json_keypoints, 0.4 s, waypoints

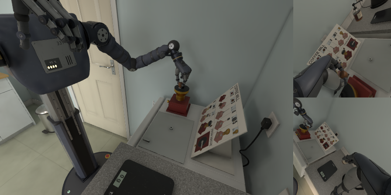R 372 -94 566, 0 0 -100, 82 57 0, 96, tips 15 -12 123, 21 106 124, 4 106 125, -13 107 122, -28 104 102. L 434 504 246, -1 3 -100, -95 32 2, 9, tips 15 -30 124, 15 -65 125, 7 -45 63, -10 -42 56, -22 -42 51. Base. Camera 714 -215 626, -50 67 -54, 80 60 0
{"right": {"points": [371.8, -94.2, 686.3, 324.4, -127.5, 566.3, 419.6, -61.3, 566.3], "thumb": [15.0, -12.0, 123.1], "index": [21.1, 105.6, 124.2], "middle": [4.0, 106.3, 125.3], "ring": [-12.5, 106.7, 121.6], "little": [-28.1, 104.4, 102.2]}, "left": {"points": [435.0, 500.3, 366.2, 420.3, 508.6, 246.5, 448.1, 499.3, 246.0], "thumb": [15.1, -30.4, 124.1], "index": [15.1, -64.5, 124.7], "middle": [6.6, -44.9, 62.9], "ring": [-10.4, -41.9, 56.1], "little": [-22.0, -42.0, 51.1]}, "base": [0.0, 0.0, 0.000]}

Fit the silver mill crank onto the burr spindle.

{"right": {"points": [371.5, -94.3, 685.7, 323.9, -126.6, 565.4, 419.9, -61.5, 565.9]}, "left": {"points": [439.0, 504.2, 364.2, 429.0, 507.6, 244.3, 448.2, 501.9, 244.2], "thumb": [17.0, -48.8, 118.2], "index": [17.9, -46.7, 118.8], "middle": [6.6, -45.0, 62.9], "ring": [-10.6, -42.1, 56.1], "little": [-21.3, -41.2, 51.6]}, "base": [0.5, 0.0, 0.000]}
